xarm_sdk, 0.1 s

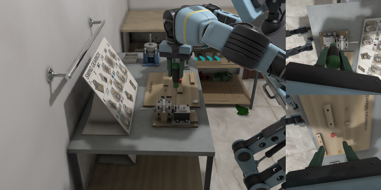R 448 -269 127, 1 0 -100, 100 -6 1, 53. L 504 79 233, -2 1 -100, 94 -34 -2, 31. Base. Camera 596 1053 721, 3 -86 -51, -100 -2 -3
right.set_servo_cartesian([448.1, -268.7, 126.5, 179.6, 0.0, 86.7])
right.set_gripper_position(406)
left.set_servo_cartesian([503.8, 78.9, 232.9, -178.9, 0.0, 70.1])
left.set_gripper_position(241)
base.move(0.0, 0.0, 0.0)

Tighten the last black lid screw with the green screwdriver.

right.set_servo_cartesian([448.1, -268.7, 126.2, 179.6, 0.0, 86.7])
left.set_servo_cartesian([503.8, 78.9, 232.9, -178.9, 0.1, 69.8])
left.set_gripper_position(0)
base.move(-0.2, 0.0, 0.0)
